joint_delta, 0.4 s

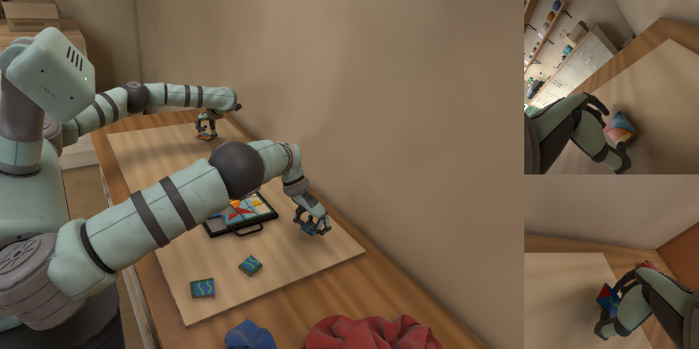R joints 131 32 -126 68 128 -93 146, 672 -151 47, 0 0 -100, 42 -91 0, 20, tips 13 16 91, 14 61 92, 5 37 53. L joints 98 59 -82 49 118 -133 171, 642 463 29, 0 0 -100, 41 -91 0, 34, tips 13 -7 92, 13 -71 93, 6 -36 62. Torso joints 123. Base. Camera 190 -632 627, 47 70 -54, 86 -50 10

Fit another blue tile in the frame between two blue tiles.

R454420503335659338652485t500505498i501493498m500500500 L500499500500500500500499t500500501i500500501m500500500 B500500500
